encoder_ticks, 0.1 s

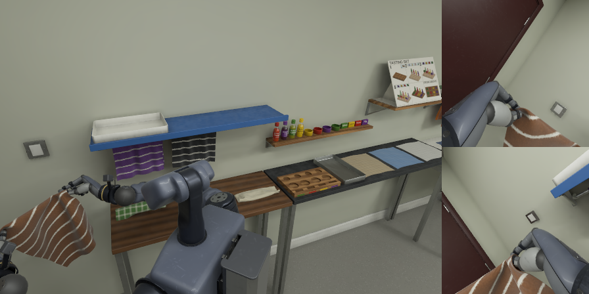R joints 74 32 -65 120 0 -68 140, 598 -1 1238, 61 78 -14, 77 -56 30, 0, tips 14 41 125, 16 54 126, 6 45 63, -10 43 56, -22 42 51. L joints 60 69 -49 126 12 -41 140, 590 213 1230, 65 -74 -15, -74 -60 -30, 0, tips 15 -40 125, 17 -51 126, 6 -45 63, -11 -43 56, -22 -42 51. Torso joints 683. Base. Camera -267 450 1816, 40 -79 -45, -89 -45 -1
2892,2414,1308,3415,2053,1277,3642,0,14,41,125,16,54,126,6,45,63,-10,43,56,-22,42,51,2728,2828,1491,3482,2186,1579,3641,0,15,-40,125,17,-51,126,6,-45,63,-11,-43,56,-22,-42,51,683,0,0,2048

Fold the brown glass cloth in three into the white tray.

2892,2413,1308,3414,2053,1276,3642,0,16,52,122,18,42,122,7,45,63,-10,43,56,-21,41,51,2728,2829,1492,3482,2186,1580,3642,0,16,-51,122,18,-41,122,6,-45,63,-11,-43,56,-21,-42,51,683,-8,0,1965
